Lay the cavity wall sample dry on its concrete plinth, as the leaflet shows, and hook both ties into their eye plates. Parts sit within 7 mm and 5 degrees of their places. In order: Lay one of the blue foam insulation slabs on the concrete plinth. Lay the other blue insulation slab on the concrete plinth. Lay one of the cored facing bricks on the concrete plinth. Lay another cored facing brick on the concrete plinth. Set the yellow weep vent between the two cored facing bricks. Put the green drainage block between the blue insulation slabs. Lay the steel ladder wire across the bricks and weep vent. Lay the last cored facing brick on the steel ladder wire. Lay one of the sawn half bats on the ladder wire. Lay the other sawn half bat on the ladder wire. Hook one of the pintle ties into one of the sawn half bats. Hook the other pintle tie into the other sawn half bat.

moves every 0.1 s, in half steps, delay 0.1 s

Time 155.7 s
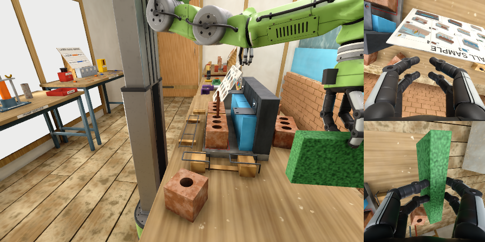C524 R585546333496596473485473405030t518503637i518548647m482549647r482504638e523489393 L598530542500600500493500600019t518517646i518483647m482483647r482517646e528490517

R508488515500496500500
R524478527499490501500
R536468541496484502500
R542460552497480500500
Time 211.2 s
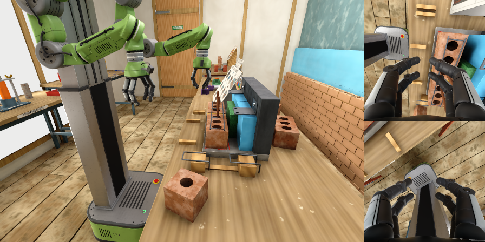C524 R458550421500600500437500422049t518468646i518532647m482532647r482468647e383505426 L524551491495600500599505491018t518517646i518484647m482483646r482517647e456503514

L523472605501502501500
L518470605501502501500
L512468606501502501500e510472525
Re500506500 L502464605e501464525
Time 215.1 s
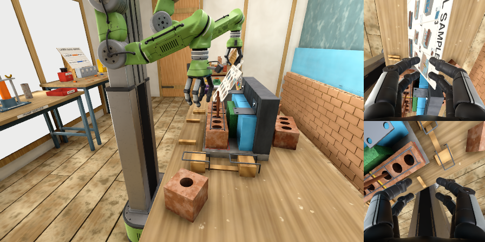C524 R519550413500600500437500422049t518468646i518532647m482532647r482468647e441506418 L583530545500600500600500492018t518517646i518484647m482483646r482517647e510490521

B533500500
B523500500
B513500500
hold
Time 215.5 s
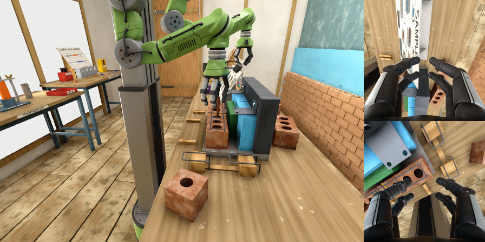C524 R531550411500600500437500422049t518468646i518532647m482532647r482468647e455506416 L596530543500600500600500492018t518517646i518484647m482483646r482517647e524490519

hold
hold
hold
hold
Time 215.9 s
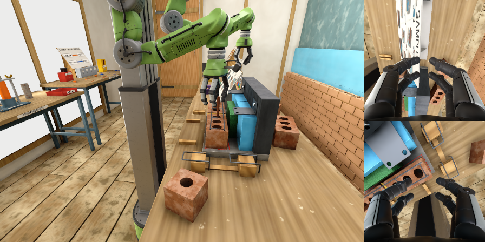C524 R530549412500600500437500422049t518468646i518532647m482532647r482468647e456506416 L594530543500600500600500492018t518517646i518484647m482483646r482517647e526490519

hold
hold
L499498499
hold
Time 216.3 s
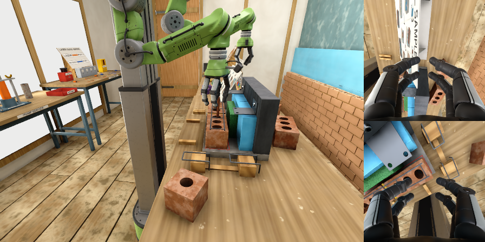C524 R531550411500600500437500422049t518468646i518532647m482532647r482468647e456506416 L596530543500600500600500492018t518517646i518484647m482483646r482517647e526490519

hold
R509484502503504500500t500498500i500502500m500502500r500498500
R524468503507510498500t500493500i500507500m500507500r500492500
R540454504508514497500t500487500i500513500m500513500r500487500
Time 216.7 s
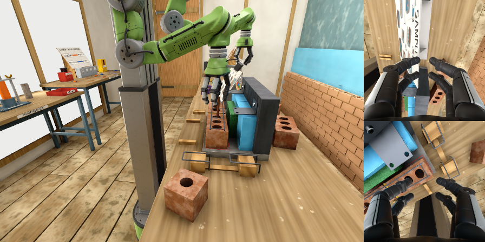C524 R532547412500600501436501423051t518467646i518533647m482533647r482467647e458506416 L595530543500600500600500492018t518517646i518484647m482483646r482517647e526490519

R553448505510520498500t500484500i500517500m500517500r500483500
R568442508511524499500t500482500i500518500m500519500r500482500
R580440510511528499500t500485500i500519500m500519500r500481500
R590446511508532500500t500488500m500514500
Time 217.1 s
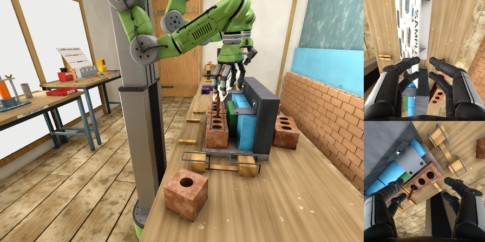C524 R545536414502600508425507434089t518447647i518552647m482552647r482448647e470503416 L595530543500600500600500492018t518517646i518484647m482483646r482517647e526490519

R598456511507534501500t500492500
R603466512507534501500
R607474513506536503500
R607482513503536503500
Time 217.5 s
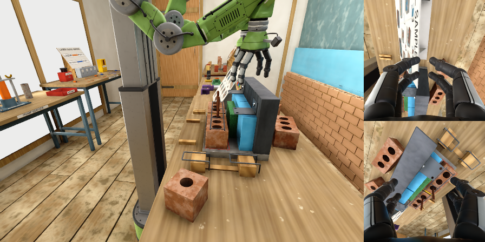C524 R566528417502599513411508455109t518437647i518562647m482563647r482438647e491496414 L595530543500600500600500492018t518517646i518484647m482483646r482517647e526490519

R608488515502536504500
R607498513502536504500
R605506515502538504500
R601516517502538504500
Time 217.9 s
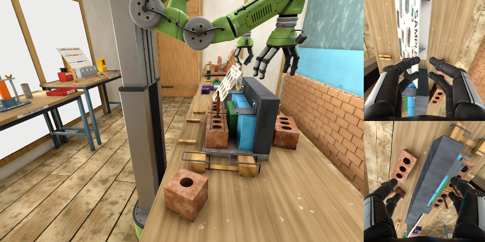C524 R589527420500599514402503480110t518437647i518562647m482563647r482438647e514493413 L595530543500600500600500492018t518517646i518484647m482483646r482517647e526490519

R596524517500538506500
R587536517500538506500
R577546519500536506500
R562560521499532504500
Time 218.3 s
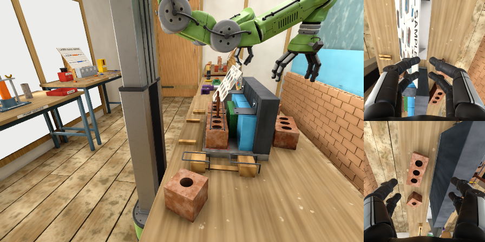C524 R608533424497599514400496507110t518437647i518562647m482563647r482438647e535495414 L595530543500600500600500492018t518517646i518484647m482483646r482517647e526490519

R548570525496530504500
R531584528493528502500
R517594532490524499500
R504600534488518495500
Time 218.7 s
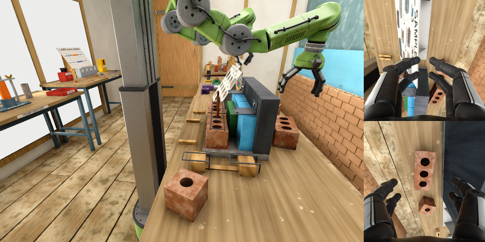C524 R618549429494599511404491528110t518437647i518562647m482563647r482438647e545498417 L595530543500600500600500492018t518517646i518484647m482483646r482517647e525490519

R494598533488514492500
R489590527488508492500
R488578519490504493500
R491562513493502493500
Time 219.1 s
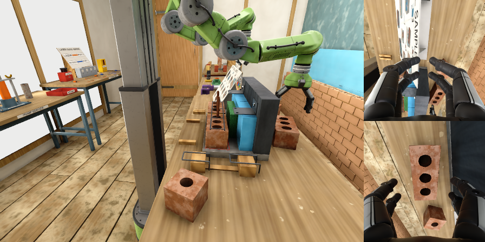C524 R617569435497600503407497536110t518437647i518562647m482563647r482438647e543502421 L595530543500600500600500492018t518517646i518484647m482483646r482517647e525490519

R493548507
R496526502
hold
R499500499
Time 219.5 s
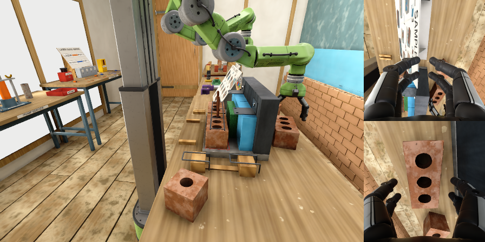C524 R617577436499600500407499537110t518437647i518562647m482563647r482438647e541504423 L595530543500600500600500492018t518517646i518484647m482483646r482517647e526490519

hold
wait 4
R494496497
hold
hold
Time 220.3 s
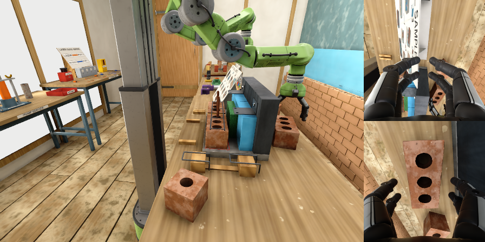C524 R616577436500600501407500537110t518437647i518562647m482563647r482438647e541504423 L595530543500600500600500492018t518517646i518484647m482483646r482517647e526490519

hold
R499516499
R500532500
R499540499
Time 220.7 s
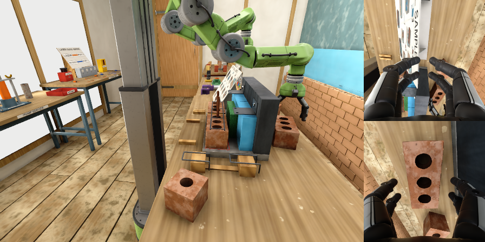C524 R616578436500600500407500537110t518437647i518562647m482563647r482438647e541504423 L595530543500600500600500492018t518517646i518484647m482483646r482517647e526490519

R499540499
R497538500
R497536500
R496532499
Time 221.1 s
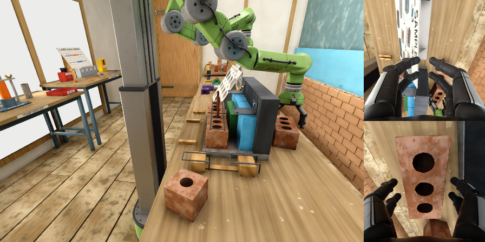C524 R617587437500600500407499537110t518437647i518562647m482563647r482438647e544502423 L595530543500600500600500492018t518517646i518484647m482483646r482517647e526490519

R499524499
R499514499
hold
hold
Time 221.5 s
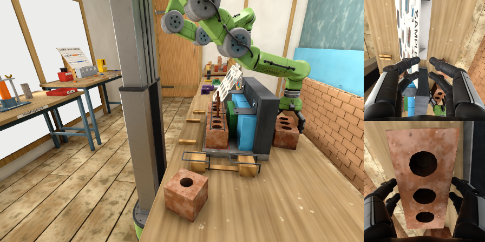C524 R617592437500600501407500537110t518437647i518562647m482563647r482438647e546500424 L595530543500600500600500492018t518517646i518484647m482483646r482517647e526490519

hold
Rt500504500i500498500m500499500r500502500
Rt500510500i500492500m500493500r500507500
Rt500512500i500489500m500489500r500511500
Rt500509500i500489500m500489500r500511500
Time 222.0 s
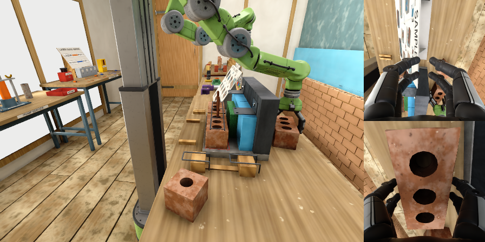C524 R617593437500600501407500537104t518441647i518560647m482561647r482440647e546501424 L595530543500600500600500492018t518517646i518484647m482483646r482517647e526490519

Rt500506500i500491500m500489500r500510500
Rt500502500i500501500m500496500r500504500
Rt500497500i500493500m500494500r500506500
Rt500508501i500478499m500480499r500521499
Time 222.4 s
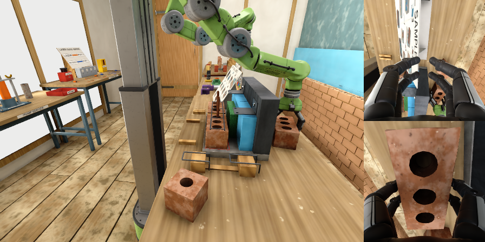C524 R617593437500600500407500537088t518449647i518553647m482552647r482449647e546501424 L595530543500600500600500492018t518517646i518484647m482483646r482517647e526490519

Rt500519500i500464496m500465496r500535496
Rt500522499i500461494m500462494r500540494
R499496499
R499484499i500463494
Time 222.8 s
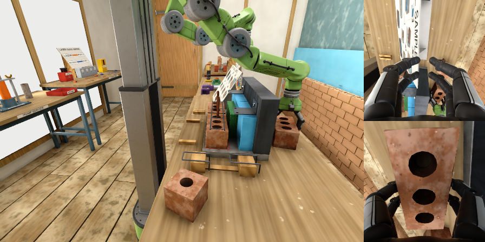C524 R616593437500600500407500537084t518449647i518549647m482549647r482450647e546501424 L595530543500600500600500492018t518517646i518484647m482483646r482517647e526490519

R499468499
R500444497i500464494m500465495r500539494
R506414500
R507374501503498497500t500520499i500465494m500466495r500537494
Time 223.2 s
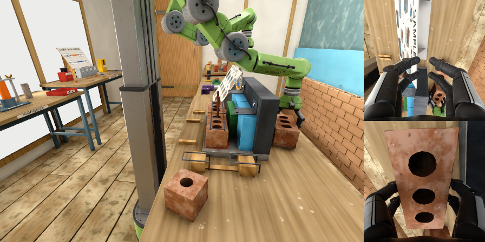C524 R616588436499600500407499537084t518449647i518549647m482549647r482449647e543503423 L596530543500600500600500492018t518517646i518484647m482483646r482517647e525490519

R504360501503496500500
R509358502503496500500
R507386504503494500500
R506386505501494499500
